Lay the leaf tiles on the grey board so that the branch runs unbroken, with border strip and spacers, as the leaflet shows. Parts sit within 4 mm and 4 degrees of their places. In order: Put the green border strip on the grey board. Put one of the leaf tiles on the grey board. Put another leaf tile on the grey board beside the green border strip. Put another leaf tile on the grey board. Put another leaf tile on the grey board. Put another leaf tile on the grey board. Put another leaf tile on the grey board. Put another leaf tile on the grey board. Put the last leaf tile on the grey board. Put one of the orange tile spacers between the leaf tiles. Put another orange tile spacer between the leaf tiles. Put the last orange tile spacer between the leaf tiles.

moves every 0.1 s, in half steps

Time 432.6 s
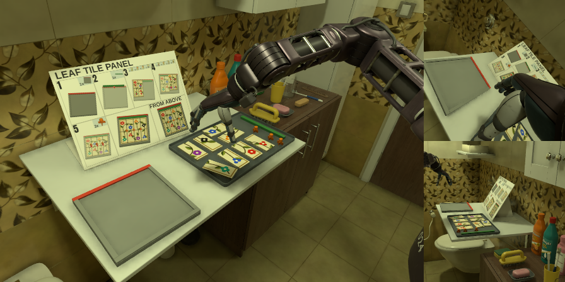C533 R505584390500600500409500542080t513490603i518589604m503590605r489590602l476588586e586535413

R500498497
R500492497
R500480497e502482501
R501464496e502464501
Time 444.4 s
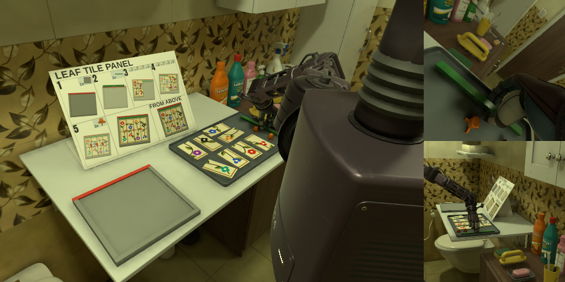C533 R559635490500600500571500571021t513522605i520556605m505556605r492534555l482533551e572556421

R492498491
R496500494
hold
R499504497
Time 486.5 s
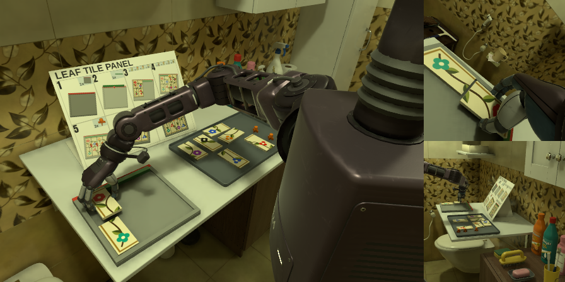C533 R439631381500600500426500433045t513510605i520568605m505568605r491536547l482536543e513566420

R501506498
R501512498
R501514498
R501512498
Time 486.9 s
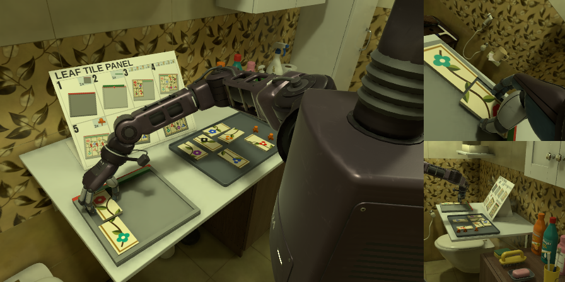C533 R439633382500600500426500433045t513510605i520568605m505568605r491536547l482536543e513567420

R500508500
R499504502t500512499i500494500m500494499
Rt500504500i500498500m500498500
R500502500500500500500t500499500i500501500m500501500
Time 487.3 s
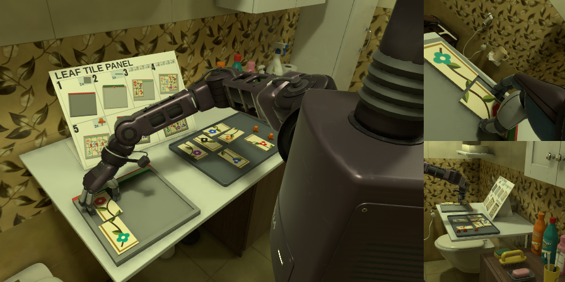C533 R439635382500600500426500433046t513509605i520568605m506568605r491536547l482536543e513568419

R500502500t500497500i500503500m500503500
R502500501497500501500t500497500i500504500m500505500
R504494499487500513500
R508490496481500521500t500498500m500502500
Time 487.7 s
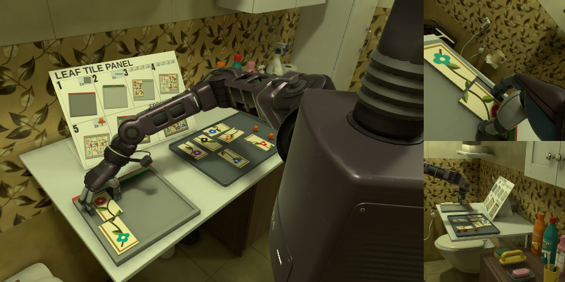C533 R439634382494600494426492433053t513506605i520572605m506573605r491536547l482536543e515568420

R504492495486500517500t500498500
R496496492r500499501l500499501
R487498487t500499500r500498502l500499503
R483498486r500499502
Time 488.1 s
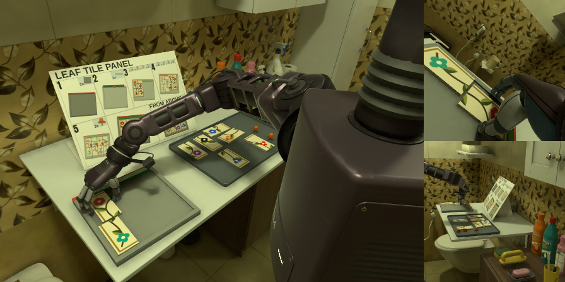C533 R437633380489599490427485433056t513504605i520572605m506573605r491535549l481535544e516569421

R485500487t500501500
R487500489t500502500r500500502l500500501
R490498493
R494498494499500502500
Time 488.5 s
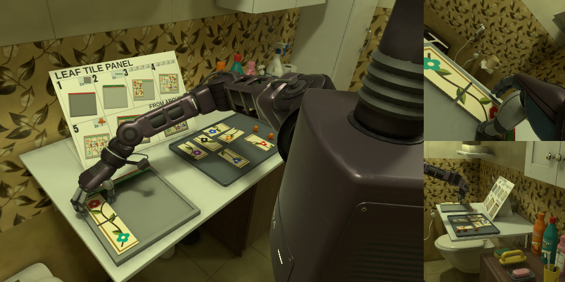C533 R435633379489599490427485433055t513505605i520572605m506573605r491535551l481535546e514570419

Rt499502500r500500501
Rt499503500r500500501
hold
R499500496
hold
Rt499504500
hold
R503496499
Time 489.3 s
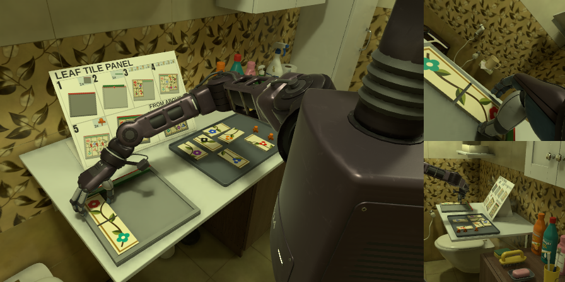C533 R435633379489599490427485433056t513504604i520572605m506573605r491535552l481535546e514570419

R504494501503500499500
R503488499511500487500t500504500
R499484496520500477500
R497484495516500482500t500499500r500500501l501500501
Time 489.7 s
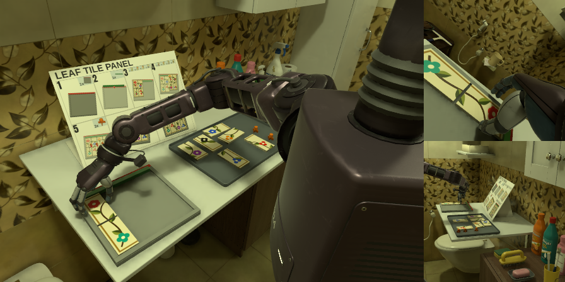C533 R435631379497600497426496433052t512508605i520572605m506573605r491535552l481535546e511568419

R499488497r500500502l500500501
Rl501498503
Rr500500502
R501498498l501499502
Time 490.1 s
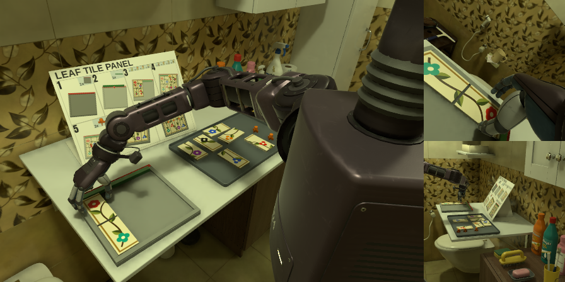C533 R435630379500600500426500433053t512507605i520572605m506573605r491535554l482533548e510567419

Rr500500501l500500501
Rl500500501
Rt501499500r500499501
R503500499
R505500497
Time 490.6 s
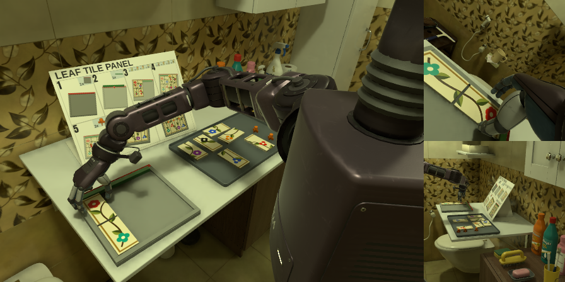C533 R435630379500600500426500433054t513506605i520572605m506573605r491534555l482533550e510567419

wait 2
R501498498
hold
R501496498
R501486498e499484502
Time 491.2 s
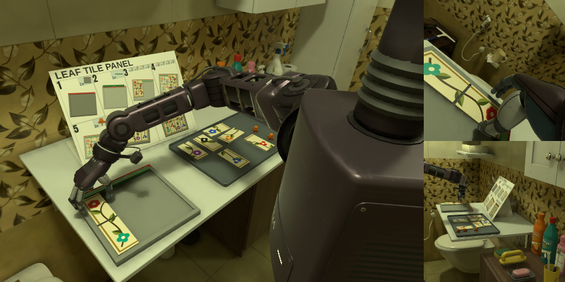C533 R435630379500600500426500433054t513506605i520572605m506573605r491534555l482533550e510567419

R501474498e499470502
R501462498e502462501
R501452498e502456501
R501446496e501452503
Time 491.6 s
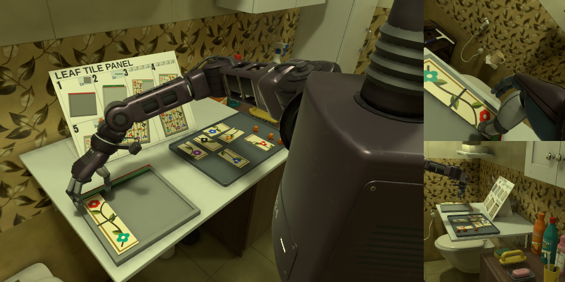C533 R435622379500600500426500433054t513506605i520572605m506573605r491534555l482533550e510560419

R503454497e501458503
R503462499e502464501
R501462498e502462501
R501462496e500462500
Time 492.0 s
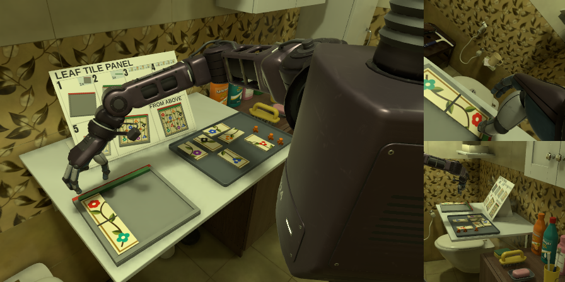C533 R435613379500600500426500433054t513506605i520572605m506573605r491534555l482533550e510551419

R501462496e502464501
R501464498e502464501
R501464498e502464501
R501462498e502464501
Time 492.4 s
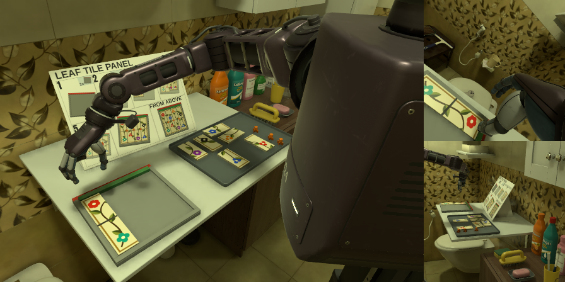C533 R435605379500600500426500433054t513506605i520572605m506573605r491534555l482533550e510543419

R501464496e502464501
R503464497e502464501
R501464498e502464501
R501464498e502464501
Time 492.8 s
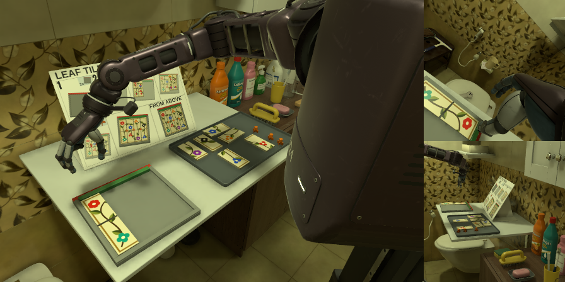C533 R435598379500600500426500433054t513506605i520572605m506573605r491534555l482533550e510536419

R501462496e502464501
R501464496e502464501
R503474499e501468498
R501484498e501478498
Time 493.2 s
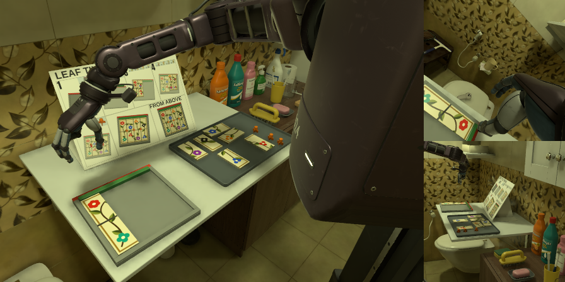C533 R435591379500600500426500433054t513506605i520572605m506573605r491534555l482533550e510528419

R501494498
hold
hold
hold
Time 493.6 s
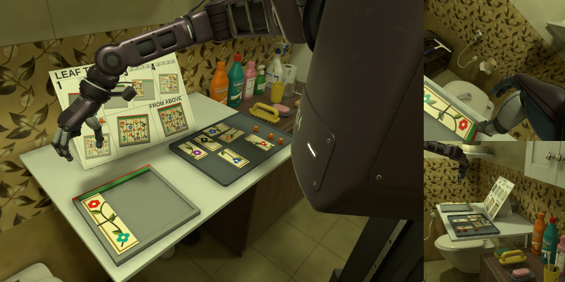C533 R435590379500600500426500433054t513506605i520572605m506573605r491534555l482533550e510527419

hold
B500497500
B499490500
B498480500
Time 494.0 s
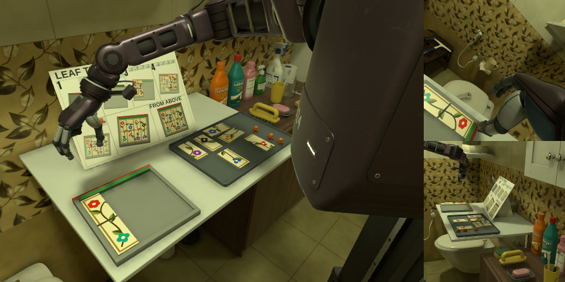C533 R435590381500600500426500433054t513506605i520572605m506573605r491534555l482533550e510527421

B498470500
B497463500
B496456500
B496451500
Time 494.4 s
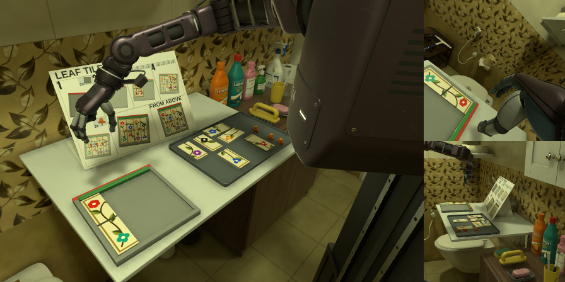C533 R438590399500600500426500433054t513506605i520572605m506573605r491534555l482533550e513527436

B496447500
B496447499
B496447499
B496449500
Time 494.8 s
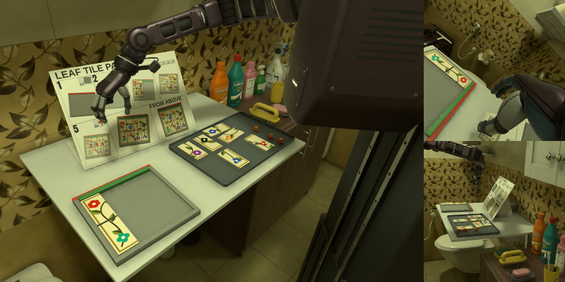C533 R442590422500600499426500433054t513506605i520572605m506573605r491534555l482533550e516527458

B496452500
B496458500
B497466500
B498473500
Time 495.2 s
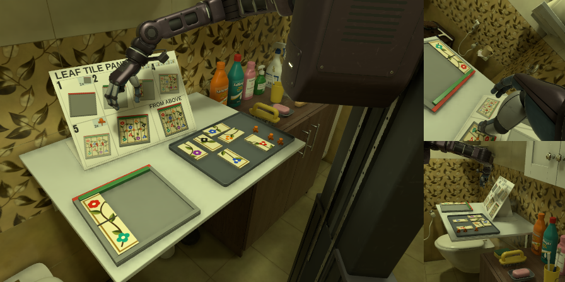C533 R444590439500600499426500433054t513506605i520572605m506573605r491534555l482533550e519527477

B498482500
B499491500
hold
hold
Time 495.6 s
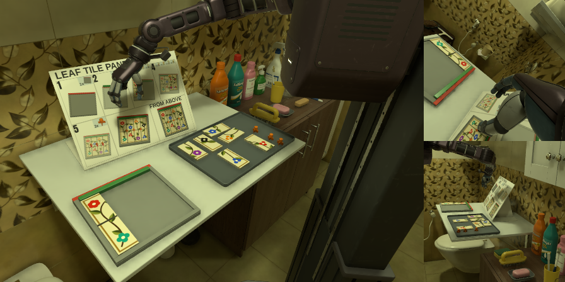C533 R445590442500600500426500433054t513506605i520572605m506573605r491534555l482533550e520527482

hold
hold
hold
R506500500500492500500t500499500i500501500m499501500
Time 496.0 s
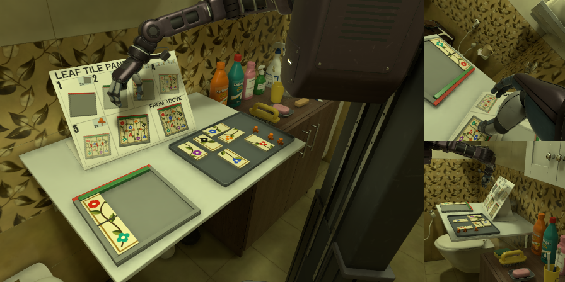C533 R445590442500600500426500432054t513506605i520572605m506573605r491534555l482533550e520527482

R514502496500484500500
R525506495500472500500
R537508497500458500500
R544510499500448500500
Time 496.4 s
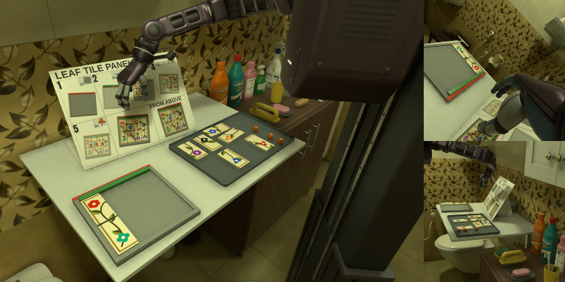C533 R451592442500600500445500417055t513505605i520573605m505574605r491534555l482533550e521528482

R550512501500440500500
R554512501500436500500
R557514499500434500500
R556514501500436500500
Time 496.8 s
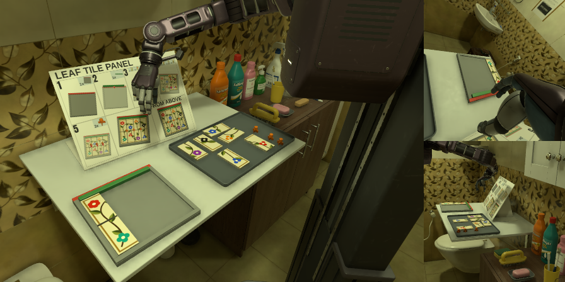C533 R462595443500600500488500401055t513505605i520573605m505574605r491534555l482533550e522530482

R558514502501434498500
R560514504501434498500
R560514504500436500500e496494501
R561516505500436500500e495484503
